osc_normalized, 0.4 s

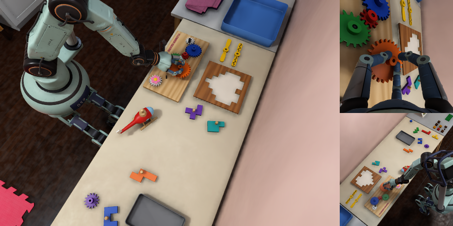R 447 358 95, 62 54 -57, 79 -46 41, 18, tips 0 -20 147, 11 6 143, -16 11 147. Base. Camera 683 -237 982, -17 35 -92, 88 47 2

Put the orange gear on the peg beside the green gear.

[-0.027, 0.039, -0.012, -0.004, 0.000, 0.009, 0.95, 0.000, 0.000, 0.000, 0.000, 0.000, 0.000, -0.002, -0.010, 0.000, 0.000, 0.000, 0.000]
